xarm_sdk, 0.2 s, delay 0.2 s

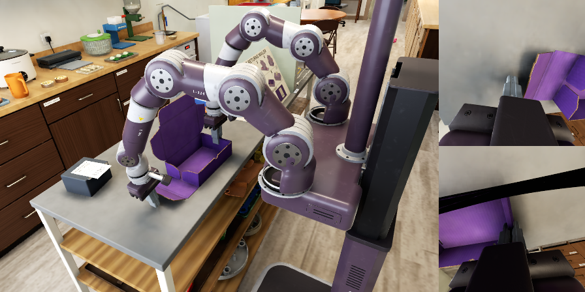R 457 -112 56, -1 -2 -100, 0 -100 2, 8. L 461 269 23, -1 -19 -98, 0 -98 19, 0. Base. Camera -114 739 673, 47 -71 -53, -85 -53 -5
right.set_servo_cartesian([457.1, -111.9, 56.3, 178.8, 0.4, 0.1])
right.set_gripper_position(76)
left.set_servo_cartesian([460.7, 268.6, 22.6, 168.8, 0.3, -0.3])
left.set_gripper_position(0)
base.move(0.0, 0.0, 0.0)

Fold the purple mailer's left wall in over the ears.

right.set_servo_cartesian([456.0, -111.6, 56.8, 178.6, 0.4, 0.0])
right.set_gripper_position(0)
left.set_servo_cartesian([458.4, 216.5, 20.6, 161.9, 0.0, -0.2])
left.set_gripper_position(40)
base.move(0.0, 0.1, 0.0)
